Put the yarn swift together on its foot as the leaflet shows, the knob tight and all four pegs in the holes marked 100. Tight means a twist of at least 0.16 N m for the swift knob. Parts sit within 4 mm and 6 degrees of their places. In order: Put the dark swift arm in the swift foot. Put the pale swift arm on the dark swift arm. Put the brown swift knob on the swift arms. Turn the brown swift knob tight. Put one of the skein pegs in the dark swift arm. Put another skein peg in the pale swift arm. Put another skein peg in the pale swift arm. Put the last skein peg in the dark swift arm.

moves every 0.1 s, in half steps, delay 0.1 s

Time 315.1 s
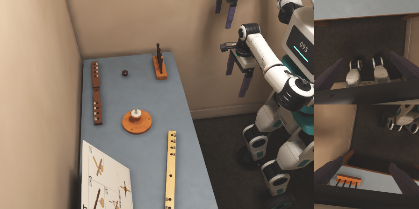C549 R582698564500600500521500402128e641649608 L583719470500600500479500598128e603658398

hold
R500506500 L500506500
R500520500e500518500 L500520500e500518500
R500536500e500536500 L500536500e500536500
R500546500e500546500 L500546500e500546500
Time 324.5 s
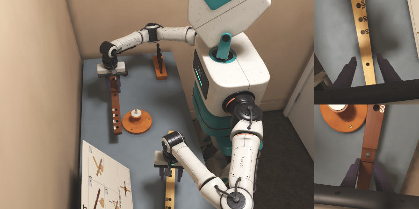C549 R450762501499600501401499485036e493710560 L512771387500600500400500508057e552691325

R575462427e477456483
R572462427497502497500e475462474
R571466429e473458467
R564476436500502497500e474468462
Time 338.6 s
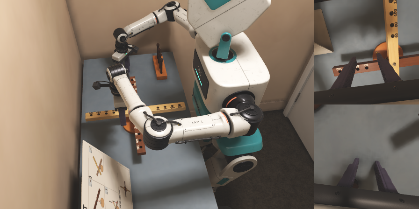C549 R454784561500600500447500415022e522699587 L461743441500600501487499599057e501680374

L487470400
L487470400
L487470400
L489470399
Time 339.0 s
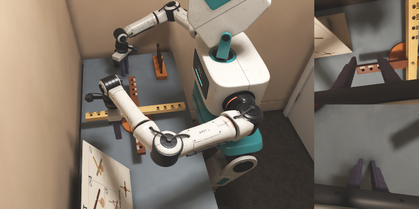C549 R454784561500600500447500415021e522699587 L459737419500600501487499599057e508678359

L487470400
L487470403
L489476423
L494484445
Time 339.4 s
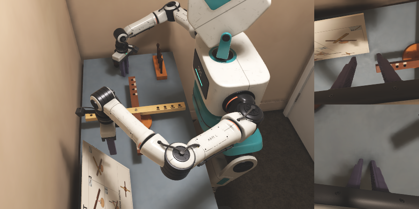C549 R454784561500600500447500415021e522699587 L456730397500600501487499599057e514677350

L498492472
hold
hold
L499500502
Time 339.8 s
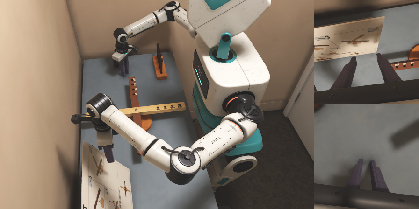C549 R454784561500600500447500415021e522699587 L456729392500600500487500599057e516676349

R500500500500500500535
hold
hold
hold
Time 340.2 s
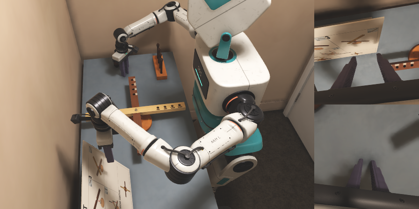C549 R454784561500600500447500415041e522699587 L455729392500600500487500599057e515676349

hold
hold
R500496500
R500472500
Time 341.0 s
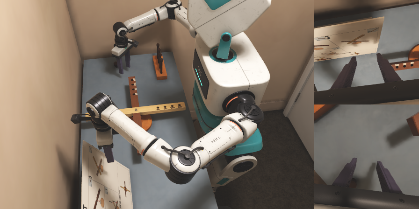C549 R454773561500600500447500415056e523696588 L455729392500600500487500599057e515676349

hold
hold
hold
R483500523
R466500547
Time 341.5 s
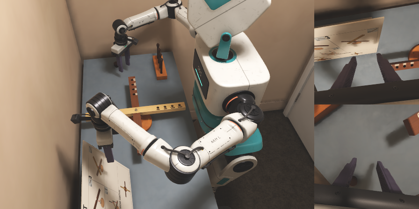C549 R454772561500600500447500415056e523696588 L455729392500600500487500599057e515676349

R452500567
R447502575
R454500563
R467500545
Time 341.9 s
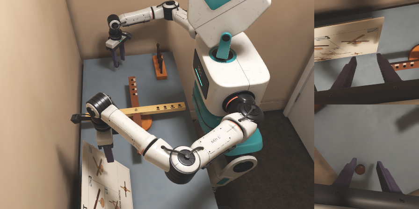C549 R443772576501600499447500415056e516698585 L455729392500600500487500599057e515676349

R482500524
hold
R499500502
hold
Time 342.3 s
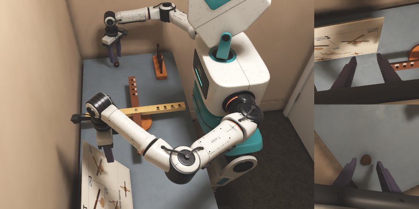C549 R440772580500600500447500415056e515698584 L455729392500600500487500599057e515676349

R500502500
R499516502
R497532503
R499540502
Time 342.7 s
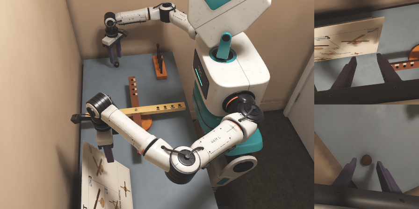C549 R440775581500600500447500415056e514699583 L455729392500600500487500599057e515676349

R500540500
R499536502
R500530500502500501465
R500518500
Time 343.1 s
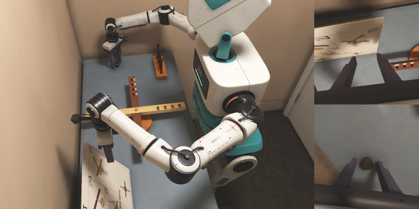C549 R440783581500600500447500415056e514702582 L455729392500600500487500599057e515676349

R500508500
hold
hold
hold
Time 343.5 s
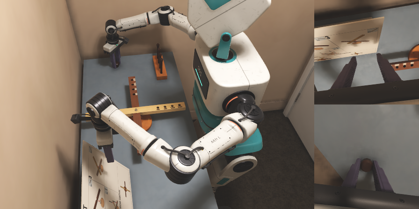C549 R440784581500600501447501415033e514702582 L455729392500600500487500599057e515676349

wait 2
R502474494500498500500
R504452483500494500500
R507454451500482500500
R513468419498470499500
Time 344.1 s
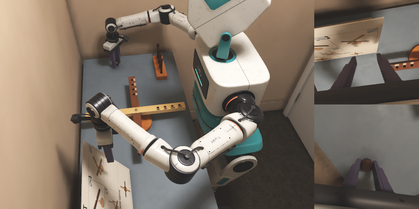C549 R440778578499600501450501413033e515700584 L455729392500600500487500599057e515676349

R517476402498466499500e497488500
R518476398498466499500
R520476399498464499500
R519476400498464499500
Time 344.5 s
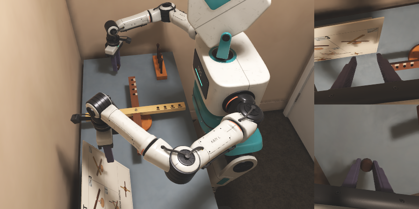C549 R444772556499600501474501403033e514698583 L455729392500600500487500599057e515676349

R519476400498464499500
R521476400498464499500
R526476401498464499500
R527474403498464499500
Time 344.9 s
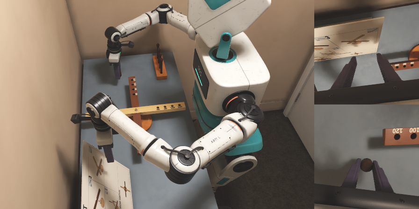C549 R449767534499600500502500400033e508699579 L455729392500600500487500599057e515676349

R530474402498464499500
R533476405500464500500
R536476405500464500500
R537476406498466499500
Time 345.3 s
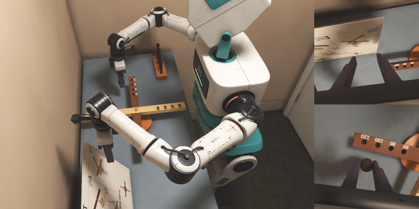C549 R456761513499600501529501404033e500699571 L455729392500600500487500599057e515676349

R539476407498466499500e459490455
R542476407498464499500e459490450
R543476408500464500500
R543476408500464500500
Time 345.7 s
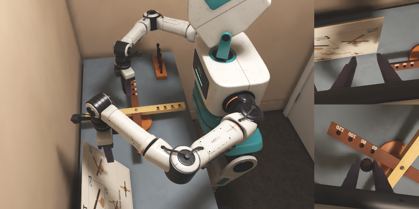C549 R465756493500600500554500416033e491698560 L455729392500600500487500599057e515676349

R542478410498466499500
R537482419498468499500
R524504447500480500500
R512528476500492500500
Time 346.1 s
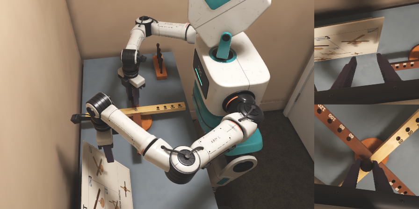C549 R473752474499600500573501432033e484698547 L455729392500600500487500599057e515676349

R504524493498498499500 L500500500
R501508498
hold
hold
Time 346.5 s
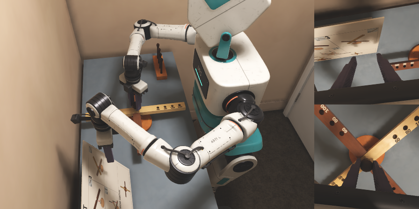C549 R474756472500600500574500433033e484699546 L455729392500600500487500599057e515676349

hold
R500504500
R500510500
R500512500
R498512499
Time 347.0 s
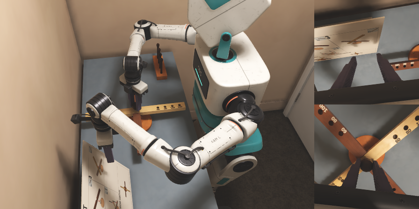C549 R474757472500600500574500433033e484700546 L455729392500600500487500599057e515676349

R498512499
R500512500
R500500500
hold
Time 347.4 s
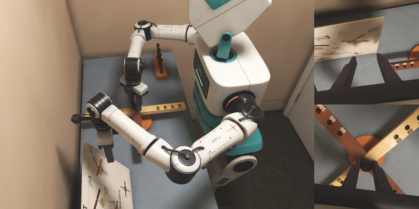C549 R474759472500600500574500433033e484701546 L456729392500600500487500599057e515676349

hold
hold
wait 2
R497500500500544500504
R497500500500590500500
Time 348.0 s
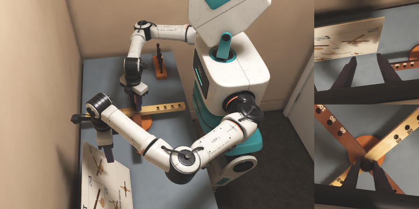C549 R474759472500600500571500430033e484701546 L455729392500600500487500599057e515676349

R498500499500608500500
R498500499500610500500
R498500499499608502500
R498500499499608502500
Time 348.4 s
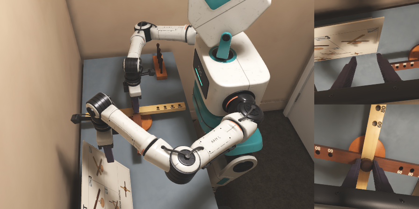C549 R474759472500600500498500400033e485703546 L455729392500600500487500599057e515676349

R498500499500608500500
R498500499500608500500
R498500499499608502500e500498500
R498500499499608502500e499488504
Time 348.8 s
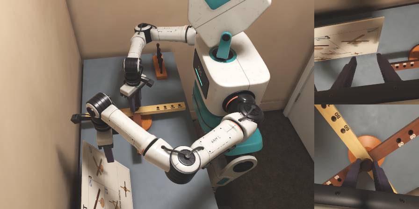C549 R474759473500600500426500433033e485704546 L456729392500600500487500599057e515676349

R498500499500610500500
R497500497500610500500
R497500497499608502500
R497500497499608502500
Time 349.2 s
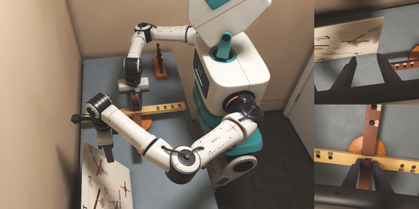C549 R474759473501600500400500510033e485704546 L456729392500600500487500599057e515676349

R497500497500608500500
R497500497499608502500e497482503
R497500497499608502500
R497500497500608500500
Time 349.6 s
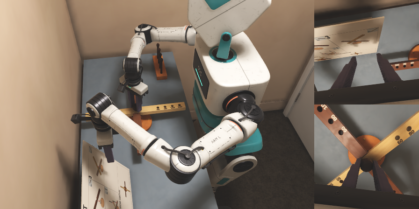C549 R474759473501600500439500579033e485703546 L456729392500600500487500599057e515676349

R496500499500610500500
R496500499500610503500
R496500499502608501500
R496500499500608500500e500502497
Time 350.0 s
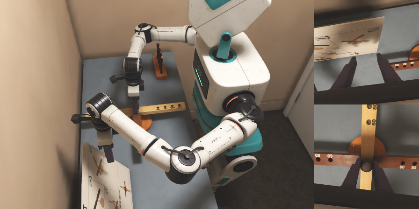C549 R474759472500600500517500599033e485705546 L456729392500600500487500599057e515676349

R496500499500608500500e497482503
R496500499502608501500
R496500499502610501500
R497500500500602500510e500500500
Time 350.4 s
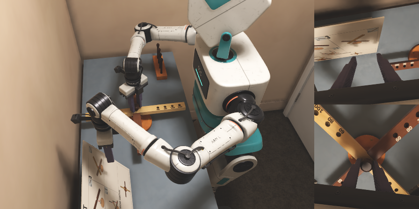C549 R474759472500600500584500555033e485704546 L456729392500600500487500599057e515676349

R497500500500558500509
R497500500502508501500
R497500500502454501500
R497500500500412500500
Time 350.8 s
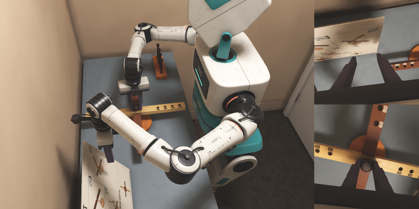C549 R474759472500600500596500528036e485703546 L456729392500600500487500599057e515676349

R500500500500394500500
R500500500500392500500
R500500500500392500500
R500500500500392500500
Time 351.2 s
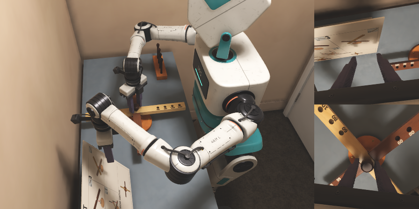C549 R474759472500600500548500588042e484702546 L455729392500600500487500599057e515676349

R500500500500394500500
R500500500500394500500
R500500500500394500500
R500500500500394500500
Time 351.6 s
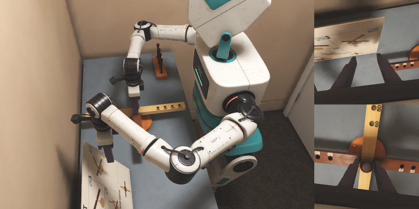C549 R474759472500600500469500595042e484700546 L455729392500600500487500599057e515676349

R500500500500392500500
R500500500498392499500
R500500500498394499500
R499500502500394500500
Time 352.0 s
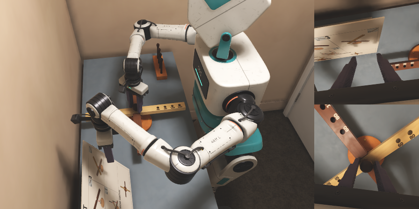C549 R474759472500600500410500543042e484699546 L455729392500600500487500599057e515676349

R500500500500394500500
R500500500500394500500
R500500500500394500500e498488499
R500500500500392500500
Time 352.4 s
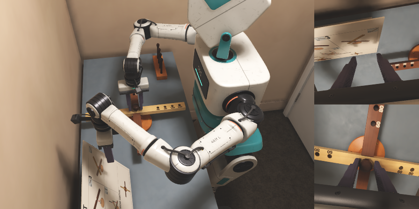C549 R474759472500600500407500464042e484697546 L455729392500600500487500599057e515676349

R500500500500392500500
R500500500500394500500
R500500500500394500500
R500500500500394500500
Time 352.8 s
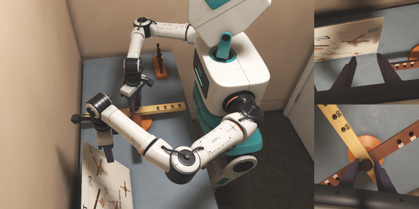C549 R474759472500600500462500408042e484696547 L455729392500600500487500599057e515676349

R500500500500394500500
R500500500500392500500
R500500500500392500500
R500500500500394500500
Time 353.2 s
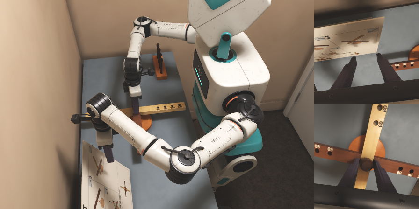C549 R474759472500600500541500409042e484696547 L455729392500600500487500599057e515676349

R500500500500394500500
R500500500502400501485
R500500500502434501500
R500500500500472500500
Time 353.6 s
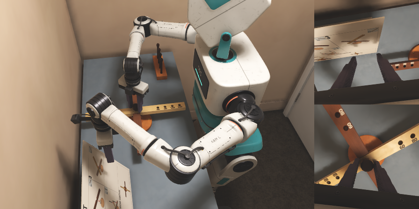C549 R474759472500600500592500461042e484695547 L455729392500600500487500599057e515676349

hold
R499500502500500500500
hold
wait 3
R499500502500546500500
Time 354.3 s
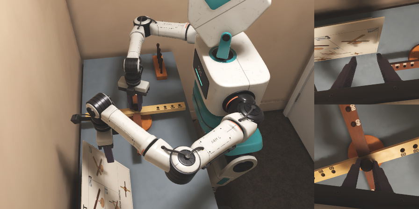C549 R474759472500600500595500468032e484695547 L456729392500600500487500599057e515676349

R499500502500592500500e500496500
R499500502500606500500
R499500502500608500500
R500500500501608498500
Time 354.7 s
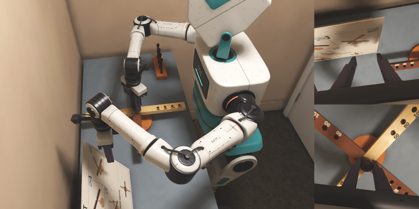C549 R474759472500600500547500412032e484695547 L455729392500600500487500599057e515676349

R500500500501608498500
R500500500500608500500
R500500500500608500500
R498500499500608500500
